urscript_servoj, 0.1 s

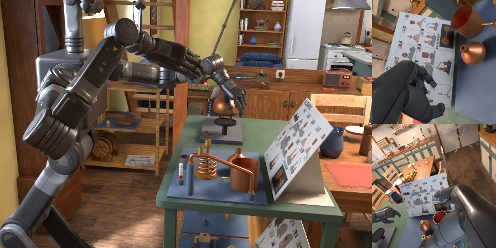R joints 56 72 -8 124 93 -73 86, 390 -236 445, 22 83 -52, 96 -27 -1, 96, tips 15 -12 123, 21 106 124, 4 106 125, -13 107 122, -28 104 102. L joints 73 36 -59 90 63 -69 -13, 593 144 199, 29 18 -94, -58 81 -3, 21, tips 15 -22 124, 15 -72 125, 6 -44 74, -10 -40 66, -21 -40 59. Torso joints 365. Base. Camera 463 -1359 609, -5 95 -30, 100 6 3
servoj([0.9790, 1.2542, -0.1377, 2.1727, 1.6234, -1.2755, 1.5041]) # right
rq_move(0) # right
set_thumb([0.015, -0.012, 0.123]) # right
set_index([0.021, 0.106, 0.124]) # right
set_middle([0.004, 0.106, 0.125]) # right
set_ring([-0.013, 0.107, 0.122]) # right
set_little([-0.028, 0.104, 0.102]) # right
servoj([1.2735, 0.6220, -1.0213, 1.5632, 1.0974, -1.2078, -0.2320]) # left
rq_move(199) # left
set_thumb([0.015, -0.022, 0.124]) # left
set_index([0.015, -0.072, 0.125]) # left
set_middle([0.006, -0.044, 0.074]) # left
set_ring([-0.010, -0.040, 0.066]) # left
set_little([-0.021, -0.040, 0.059]) # left
set_torso([0.365])
set_base([0.000, 0.000, 0.0000])

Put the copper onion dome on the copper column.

servoj([1.2602, 0.5089, -1.0534, 1.5203, 1.0528, -1.1741, -0.2333]) # left
rq_move(198) # left
set_thumb([0.015, -0.021, 0.124]) # left
set_ring([-0.010, -0.040, 0.065]) # left
set_base([0.000, 0.000, 0.0001])
